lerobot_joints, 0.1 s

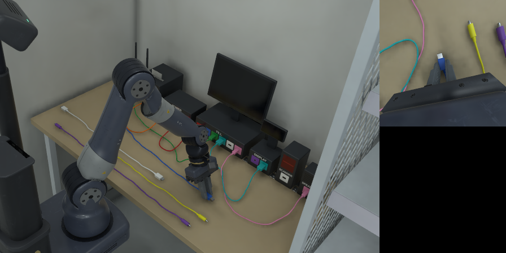R joints 20 30 105 -32 42 97, 406 -211 816, -2 -37 -93, -100 6 0, 15. Torso joints 401. Base. Camera -528 -834 1969, 62 48 -61, 66 -75 8
{"j1.pos": 20.1, "j2.pos": 30.5, "j3.pos": 105.0, "j4.pos": -31.7, "j5.pos": 42.5, "j6.pos": 96.6, "grip.pos": 13, "t1.pos": 400.5, "forward.pos": 0.0, "left.pos": 0.0, "turn_left.pos": 0.0}

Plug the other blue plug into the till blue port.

{"j1.pos": 19.0, "j2.pos": 26.8, "j3.pos": 103.9, "j4.pos": -29.3, "j5.pos": 45.9, "j6.pos": 91.7, "grip.pos": 0, "t1.pos": 400.6, "forward.pos": 0.1, "left.pos": 0.0, "turn_left.pos": 0.0}
